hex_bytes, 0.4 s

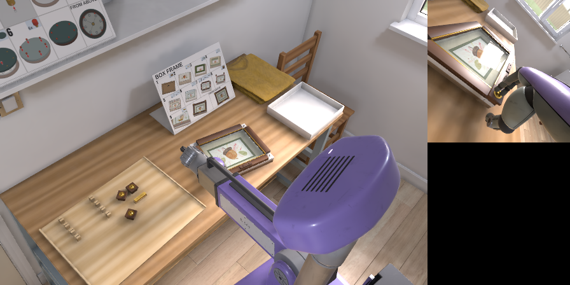R 79 1320 1040, 3 100 2, 85 -3 53, 46, tips 15 17 122, 23 78 123, 6 78 122, -8 31 78, -19 32 70. Base. Camera 1390, 5 73 68, 100 -6 0

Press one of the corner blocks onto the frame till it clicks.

88A69F61080F7FE725800800800800800800800800800800800800800800800800800800800
